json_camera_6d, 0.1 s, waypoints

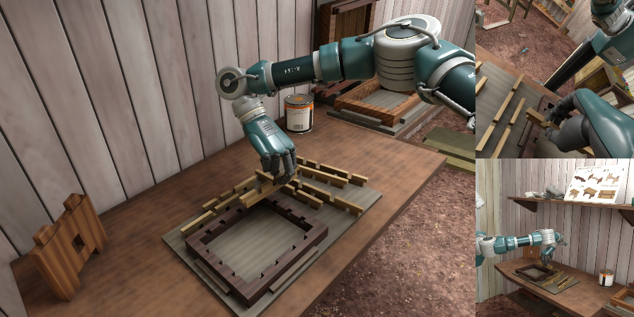R 94 38 704, 13 85 51, 59 35 -73, 5, tips 16 37 124, 24 57 125, 7 57 125, -10 42 56, -22 42 51. Base. Camera 544, -9 -83 -55
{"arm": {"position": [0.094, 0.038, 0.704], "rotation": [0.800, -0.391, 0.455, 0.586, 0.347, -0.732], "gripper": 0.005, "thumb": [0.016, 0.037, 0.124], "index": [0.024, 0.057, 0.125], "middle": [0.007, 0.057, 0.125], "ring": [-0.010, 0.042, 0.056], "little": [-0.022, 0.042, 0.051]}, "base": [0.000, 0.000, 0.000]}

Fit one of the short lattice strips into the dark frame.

{"arm": {"position": [0.091, 0.044, 0.694], "rotation": [0.895, -0.311, 0.319, 0.430, 0.412, -0.803], "gripper": 0.000, "thumb": [0.017, 0.048, 0.120], "index": [0.023, 0.051, 0.123], "middle": [0.006, 0.051, 0.122], "ring": [-0.010, 0.042, 0.056], "little": [-0.021, 0.041, 0.051]}, "base": [0.000, 0.000, 0.000]}
